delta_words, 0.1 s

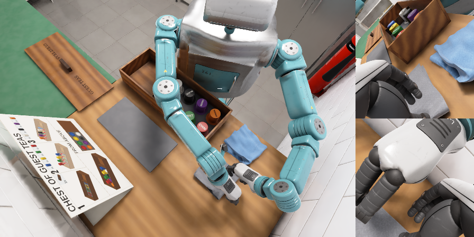R 206 793 82, 0 100 0, 71 0 -70, 29, tips 15 25 125, 21 69 126, 4 69 125. L 261 792 135, -1 100 0, 71 1 -71, 26, tips 15 -27 124, 21 -68 125, 4 -69 125. Base. Camera 844, 3 90 43, 100 -3 0

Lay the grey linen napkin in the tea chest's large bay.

R right 2 down 19 near 1 cw 1 close 1t500500500i500499500m500499500 L right 2 down 19 near 2 cw 1 close 4t500498500i500500500m500500500 B500500500
